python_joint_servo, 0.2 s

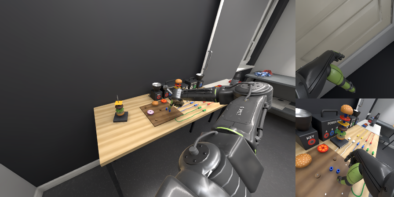R joints 45 108 -66 103 52 -59 121, 333 -679 65, 35 -5 -94, -10 -99 1, 37, tips 15 11 125, 15 82 125, 7 43 74, -10 40 66, -22 39 60. L joints 60 30 -9 140 -5 -102 109, 453 288 475, 96 -25 12, -23 -96 -16, 96, tips 15 12 123, 21 -106 124, 4 -106 125, -13 -107 122, -28 -104 102. Torso joints 378. Base. Head -50 31. Camera 78 -71 520, 55 -66 -52, -77 -64 0
right.servo_j([0.779, 1.879, -1.150, 1.800, 0.903, -1.037, 2.114])
right.gripper.move(0.037)
right.move_thumb(0.015, 0.011, 0.125)
right.move_index(0.015, 0.082, 0.125)
right.move_middle(0.007, 0.043, 0.074)
right.move_ring(-0.010, 0.040, 0.066)
right.move_little(-0.022, 0.039, 0.060)
left.servo_j([1.044, 0.531, -0.163, 2.452, -0.079, -1.785, 1.898])
left.gripper.move(0.096)
left.move_thumb(0.015, 0.012, 0.123)
left.move_index(0.021, -0.106, 0.124)
left.move_middle(0.004, -0.106, 0.125)
left.move_ring(-0.013, -0.107, 0.122)
left.move_little(-0.028, -0.104, 0.102)
torso.move(0.378)
base.move(0.000, 0.000, 0.000)
head.move(-0.877, 0.543)

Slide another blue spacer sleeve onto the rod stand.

right.servo_j([0.776, 1.866, -1.151, 1.792, 0.894, -1.037, 2.120])
right.gripper.move(0.030)
right.move_thumb(0.015, 0.016, 0.125)
right.move_index(0.015, 0.077, 0.125)
right.move_ring(-0.010, 0.040, 0.065)
right.move_little(-0.021, 0.039, 0.060)
head.move(-0.875, 0.544)
